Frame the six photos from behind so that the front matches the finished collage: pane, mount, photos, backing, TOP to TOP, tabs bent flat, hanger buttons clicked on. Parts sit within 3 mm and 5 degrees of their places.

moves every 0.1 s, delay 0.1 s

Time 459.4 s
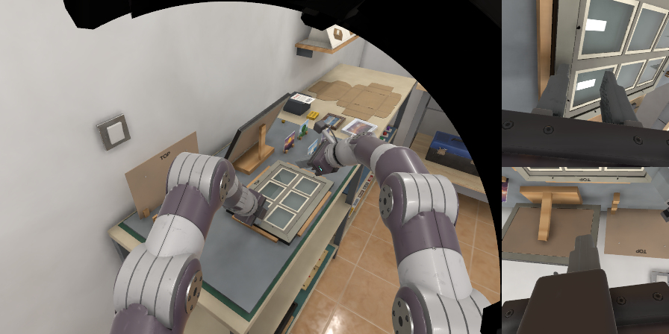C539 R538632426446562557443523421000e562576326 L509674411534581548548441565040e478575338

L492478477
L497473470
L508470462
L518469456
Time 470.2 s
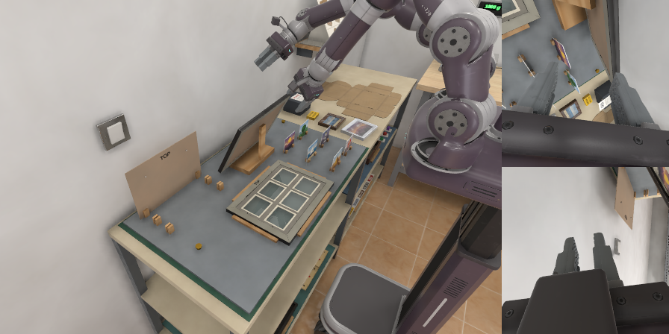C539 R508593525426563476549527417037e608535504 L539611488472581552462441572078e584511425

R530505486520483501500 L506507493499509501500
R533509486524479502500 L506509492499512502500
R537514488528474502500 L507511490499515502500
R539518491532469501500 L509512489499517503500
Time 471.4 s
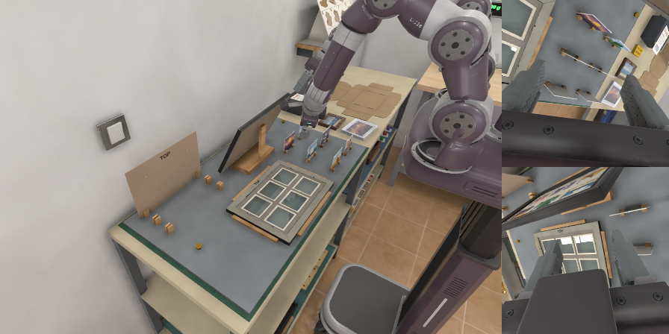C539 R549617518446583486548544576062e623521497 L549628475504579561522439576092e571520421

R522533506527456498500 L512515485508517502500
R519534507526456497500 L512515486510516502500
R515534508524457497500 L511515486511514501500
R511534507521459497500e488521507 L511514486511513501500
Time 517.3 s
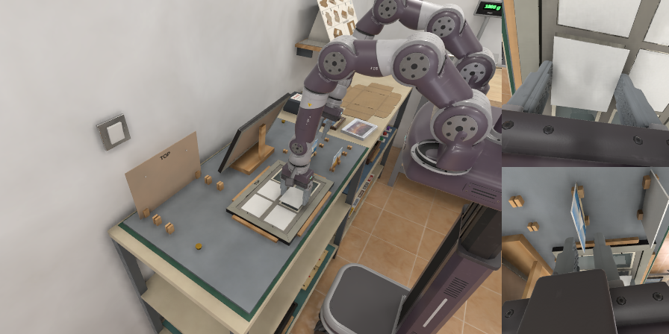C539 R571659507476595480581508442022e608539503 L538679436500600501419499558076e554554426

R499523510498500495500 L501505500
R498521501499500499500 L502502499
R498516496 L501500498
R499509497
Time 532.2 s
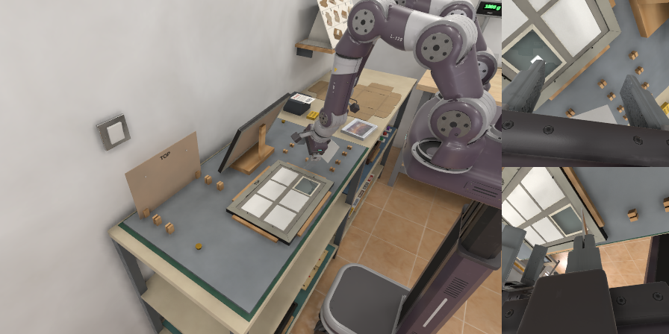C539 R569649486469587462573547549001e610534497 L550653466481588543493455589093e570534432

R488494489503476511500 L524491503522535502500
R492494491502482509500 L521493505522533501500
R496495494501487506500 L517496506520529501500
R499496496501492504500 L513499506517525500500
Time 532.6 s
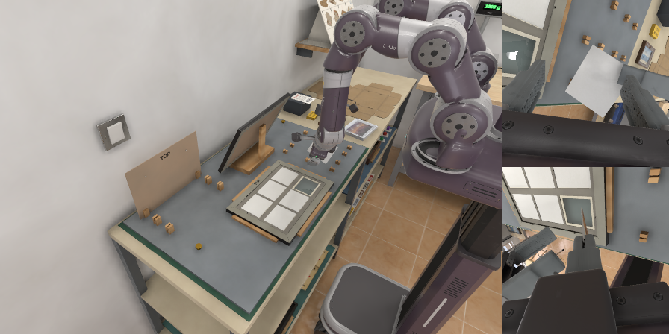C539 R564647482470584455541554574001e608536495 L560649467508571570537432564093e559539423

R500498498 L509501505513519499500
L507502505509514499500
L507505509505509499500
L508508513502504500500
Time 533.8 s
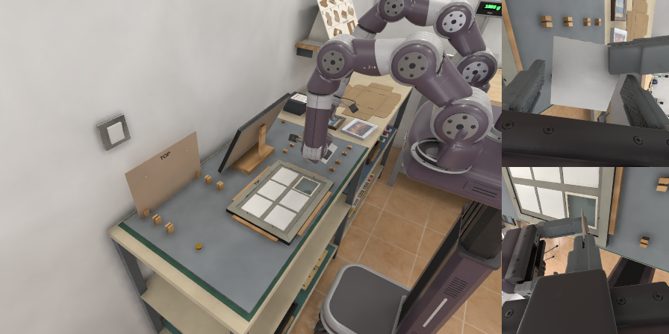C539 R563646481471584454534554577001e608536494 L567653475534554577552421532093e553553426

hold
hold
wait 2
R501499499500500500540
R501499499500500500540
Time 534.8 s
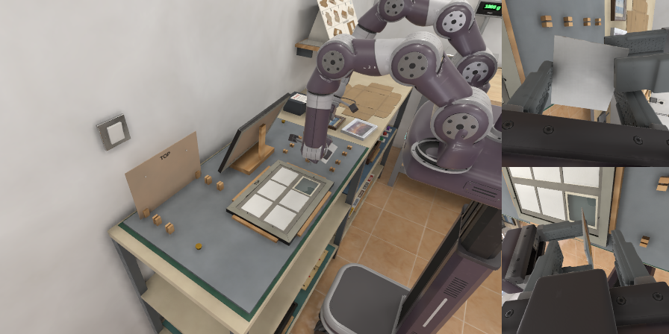C539 R563646481471584454534554577062e608536494 L567653475534554577552421532076e553553426

R502496502
R502489506
R497478512498503500500 L501499499499499501500
R490467519495508498500 L500499498498496501500
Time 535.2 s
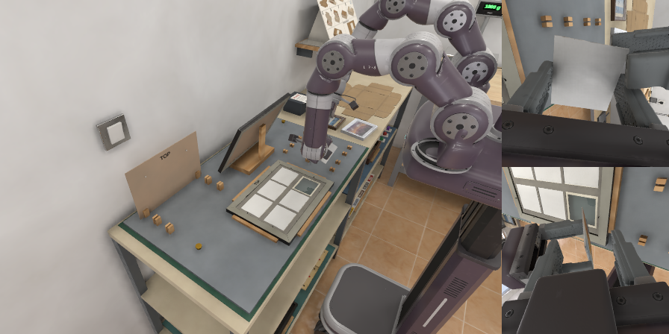C539 R563643483471584453534555576062e609534495 L567653475534554577552421532076e553553426

R481460524492514497500 L498499497495492500500
R471457527488520495500 L496498495492487500500
R464457527485525494500 L493499493488480500500
R460459527484528493500 L491501490483475499500
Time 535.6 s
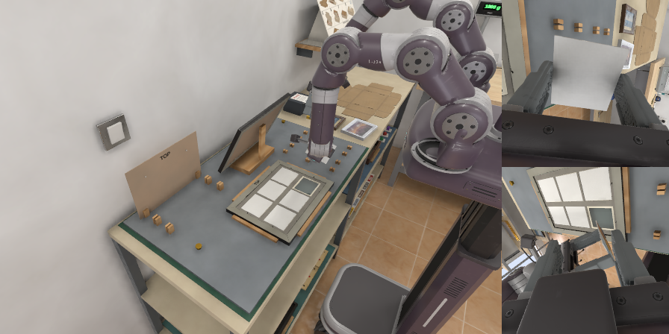C539 R553626494464579450554562557062e613528499 L565652474522561576546425547076e555550426

R457460527482531493500 L490502486479470498500
R456461527481533493500 L489504483477465497500
R456463526480534493500 L488507481477463496500
R456466525480534493500 L488510481479463496500
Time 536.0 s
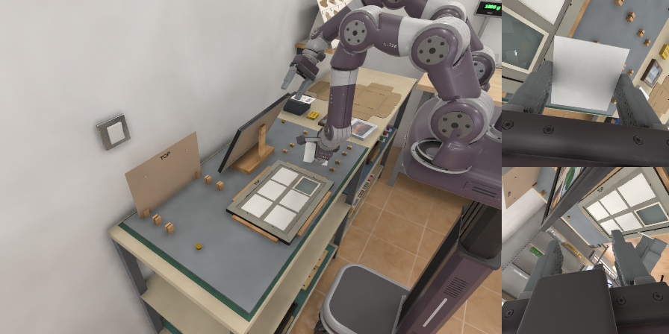C539 R532607507447569450579561501062e612530504 L559655467489584553506447585076e569537433

R457470524480535493500 L488512483484464495500
R459473523480535493500 L490514486490467495500
R463477520481533493500 L491516487491470492500
R469481517483531494500 L494519487489471486500
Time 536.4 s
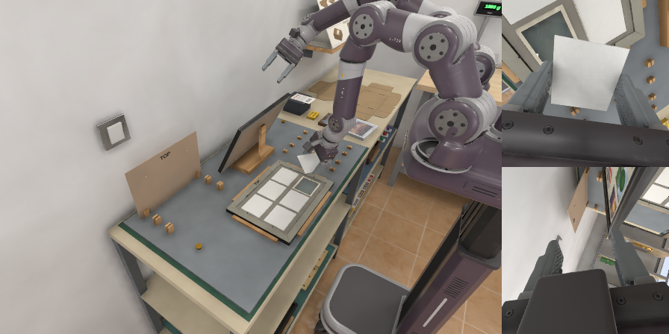C539 R517596516434564460574547452062e609533505 L555660461478593530464463586076e573537437

R476487513485528495500 L497520488488472483500
R484493508488522496500 L499519491488475484500
R491497504491516497500 L500516493490480487500e487516506
R497500502494510498500 L500513495493485492500e491515505
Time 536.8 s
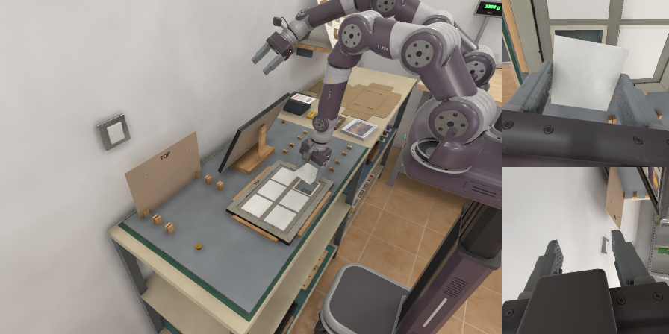C539 R507592522427562473552526419062e607535503 L553670457495600506425493566076e567545441

R500500501497506499500 L500511496495490496500e493514504
L500511497498495498500e495513503
Re499502500 L501509498499499499500e497511501
L501504499
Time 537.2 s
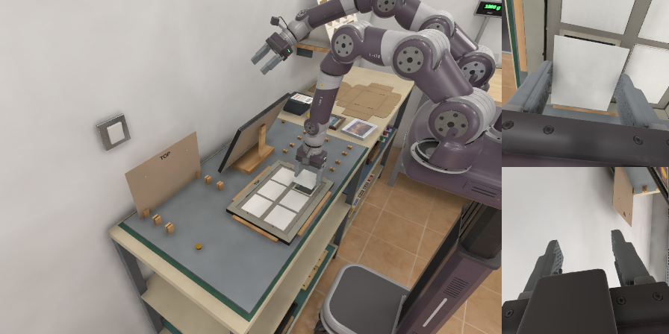C539 R507592523426562475548523415062e607535503 L553675456500600501419499558076e565549442

hold
hold
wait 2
R501499499500500500460 L501504500
L501509500
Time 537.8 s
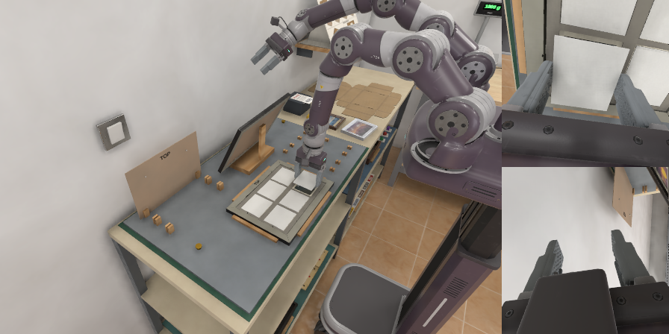C539 R507592522426562475548523415062e607535503 L553675456500600500419500558076e565550442

L502511500
L502510500
L501508500
L501506499
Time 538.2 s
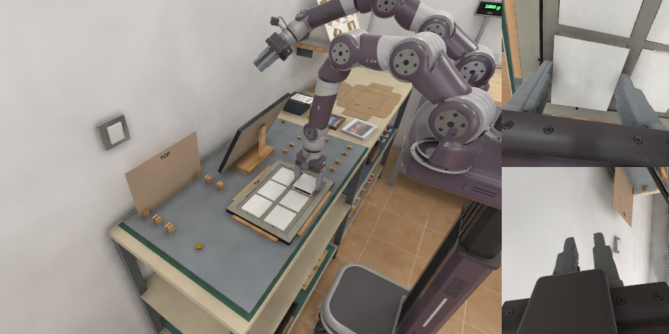C539 R507592523426562475548523415022e607535503 L553680456500600500419500558076e565555443

hold
hold
hold
hold
L500499500500499500500
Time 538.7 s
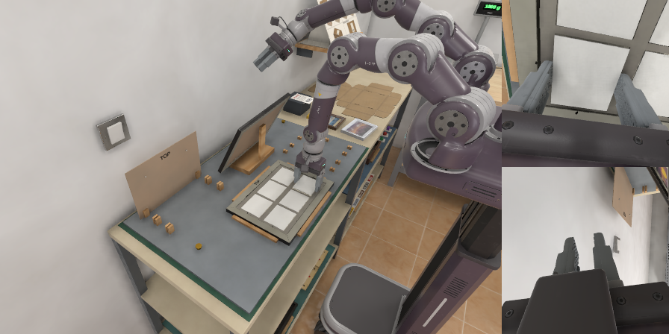C539 R507592522426562475548523415022e607535503 L553681456500600500419499558076e565556443

hold
hold
hold
R502499499500500500478 L501499499500500500505
hold
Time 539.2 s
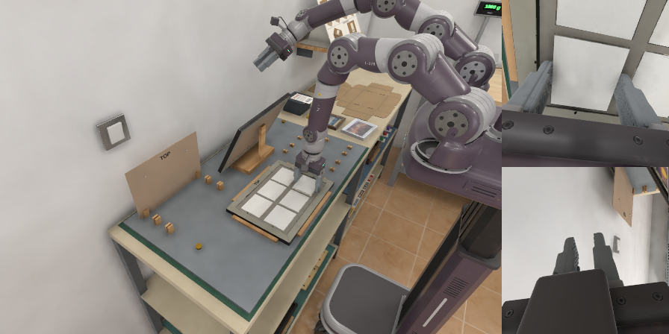C539 R507592522426562475548523415021e607535503 L553681456500600500418500558076e565556443

hold
hold
L500496500
L500489500
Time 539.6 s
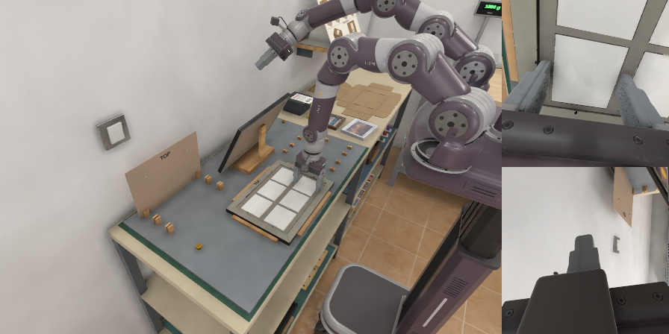C539 R507592523426562475548523415000e607535503 L553681456500600500418500558081e565556443

L501485499
L501483499
L501487499
L501494499
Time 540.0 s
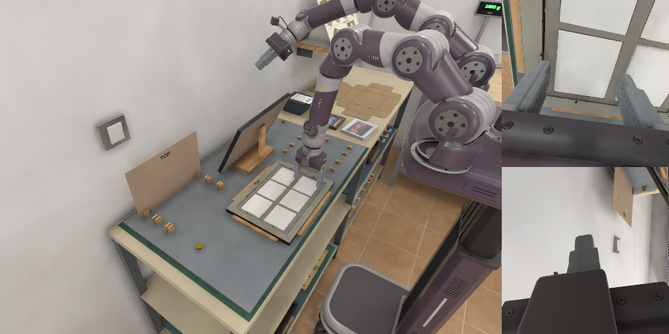C539 R507592522426562475548523415000e607535503 L553675456500600500418499558081e565551442

hold
hold
hold
L500496499500503501460
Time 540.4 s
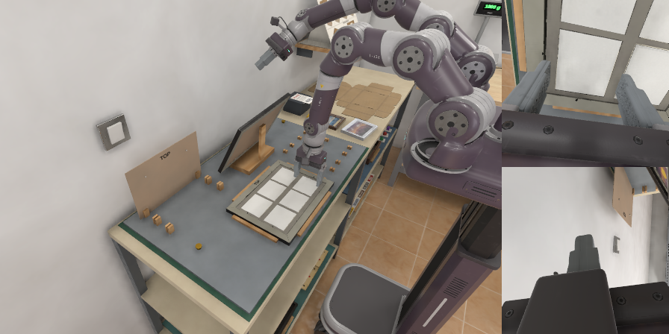C539 R507592523426562475548523415000e607535503 L553675456500600500418500558081e566550442

L499493498500507501460
L497488496500513502460
L495483494500518503477
L492479491500522504500
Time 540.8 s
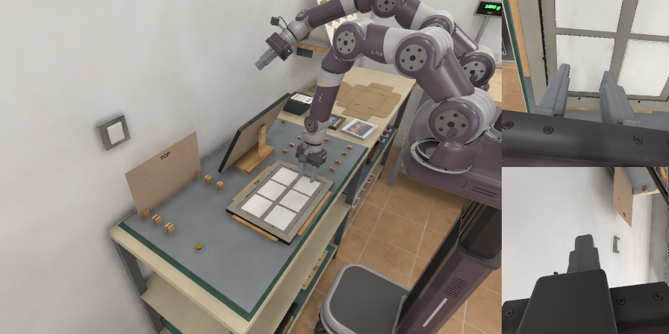C539 R507592523426562475548523415000e607535503 L552671455497600501428498569025e566547441

L488476488500525505500
L485474485501521506500
L482474483503515506500
L478474481507509507500
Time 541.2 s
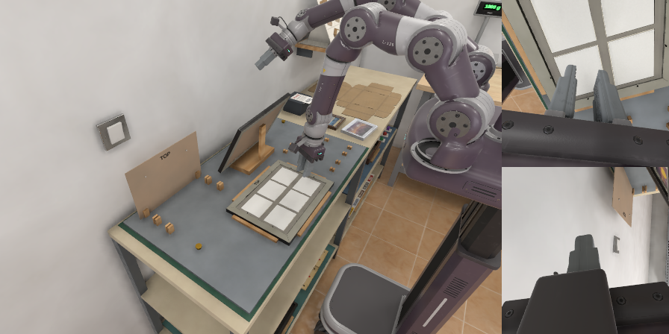C539 R507592523426562475548523415000e607535503 L546660450490599504454492588024e567538434

L474473479511505510500
Re498502501 L469473476515503515500e514489451
Re499501501 L464472472517502520500e516495449
Re500501501 L456470465517502527500e513500451
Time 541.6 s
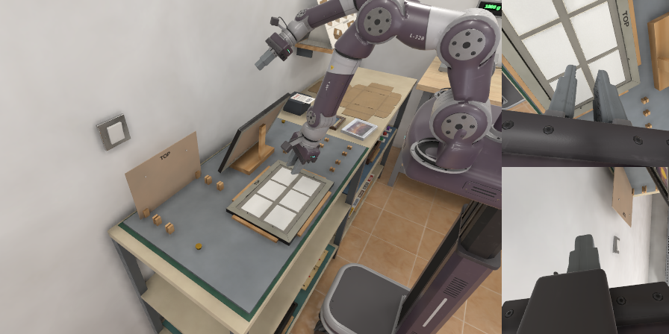C539 R507593522426562475548523415000e607535503 L533649440473593524465468588024e569530417

L448468458515503533500
L443468454510506538500
L442470454506509541500
L446473456503513542500
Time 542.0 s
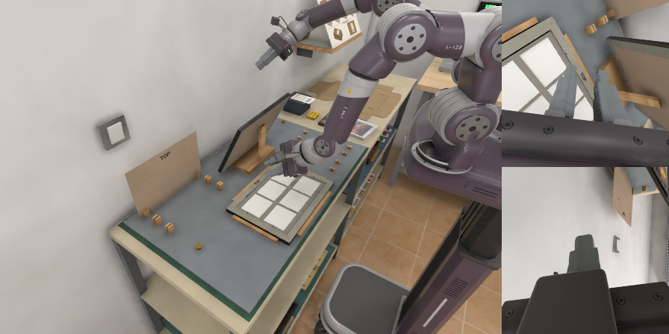C539 R507592522426562475548523415000e607535503 L510635422436563544496440580024e572533396

L452475458500517542500
L460479463498520541500
L468482469496522539500
L476487476494522534500
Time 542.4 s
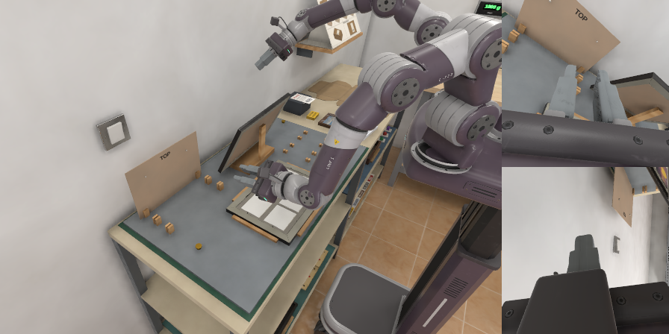C539 R507592522426562475548523415000e607535503 L491626405426520564552455573024e564549377

R502499500 L484491483492521529500
L490494489492518523500
L494496492493514518500
L497496495496509512500
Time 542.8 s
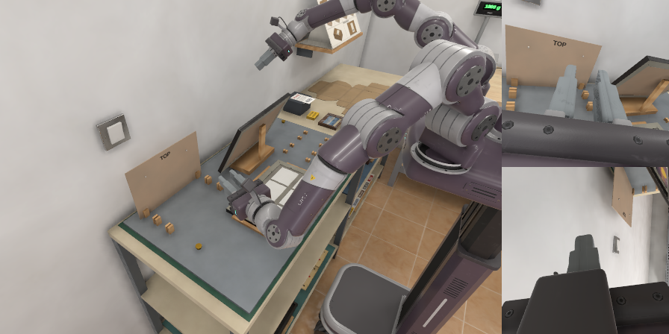C539 R507592522426562475548523415000e607535503 L483622398447501585584493553024e556569365

L499497498497505507500
R502499500
L501499500500500501500
hold
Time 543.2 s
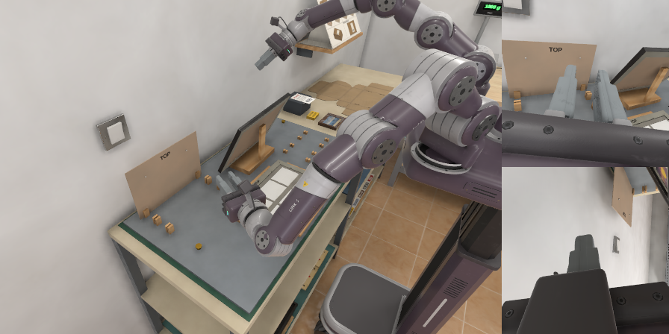C539 R507592522426562475548523415000e607535503 L483622397451500587587500549024e555571364

L501499500500500500500
hold
B499502498
B496506495
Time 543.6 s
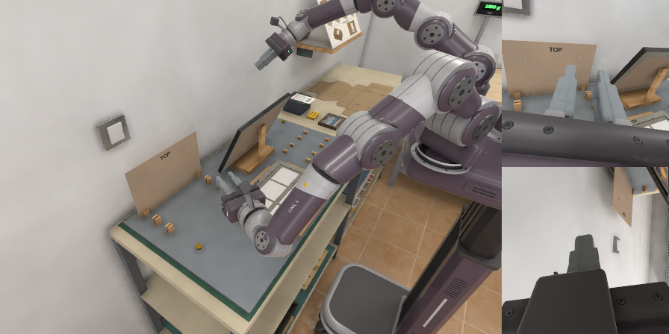C539 R507593522426562475548523415000e607535503 L482622397451500587587500549024e555572364

B492512491
B488517487
B485521483
B483526479
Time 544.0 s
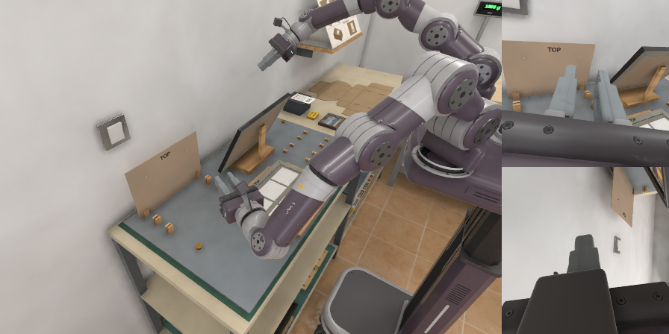C539 R510593520425562477545523414000e609534499 L482622396454500589589500546024e553572361

B480531475
B477535472
B474538469
B472542466
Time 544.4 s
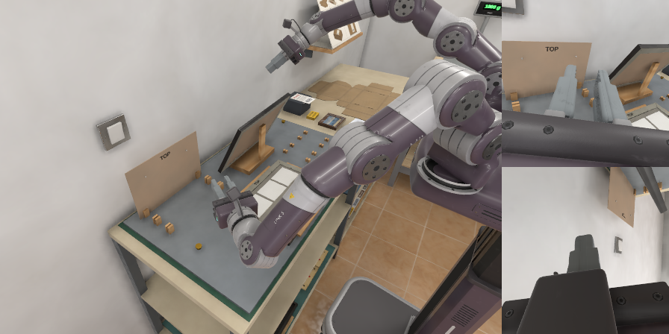C539 R519593513423562484537523410000e616535482 L479622392462500592592500538024e547572350

B470546463
B468550460
B466553458
B464555456
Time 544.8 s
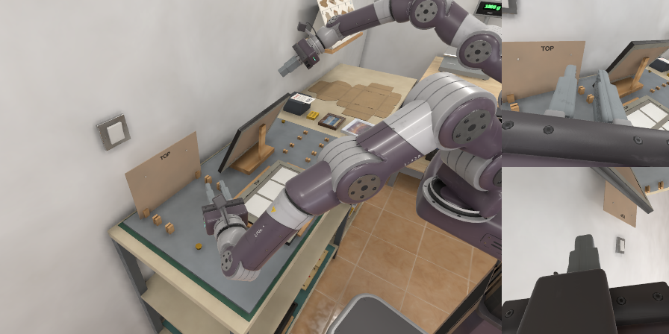C539 R529592505422562492528523407000e621535466 L477622388472500596596500528024e541572341

L501499499 B463557455
B462559453
B462560452
B461561451
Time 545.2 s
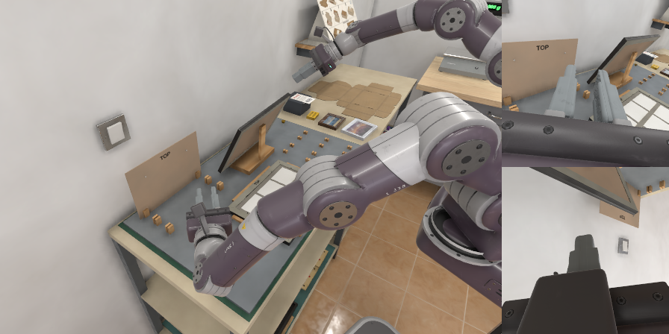C539 R540592491422562503514523404000e626535441 L472622383485500599599500515024e529572328

B461562451
B461562451
B461562451
B461561452
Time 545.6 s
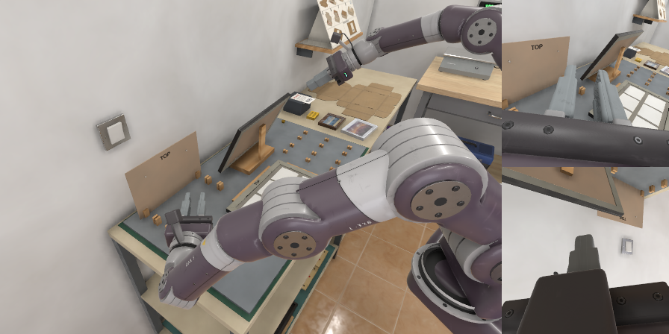C539 R549592475423562515500523403000e627535413 L466622379500500600600500500024e514572316

B462559453
B463557454
B464556456
B466553458
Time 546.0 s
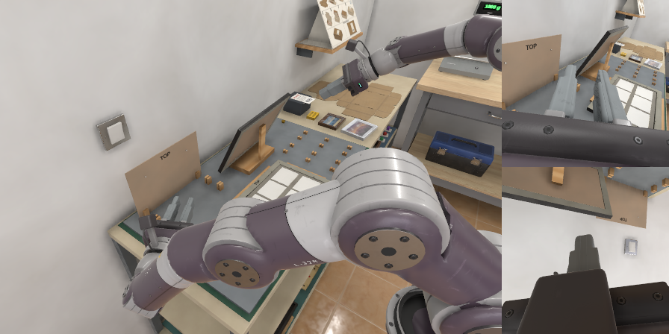C539 R557592457427562527484523404000e623535380 L460622375516500599599500484024e495572304

B467550460
B469547462
B471544465
B474540468
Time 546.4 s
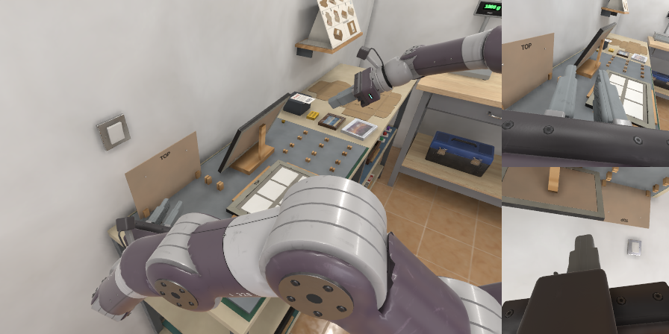C539 R560592444430562534474523406000e619535363 L455622373526500596596500474024e485572299

B476536471
B479532474
B482527478
B485523482
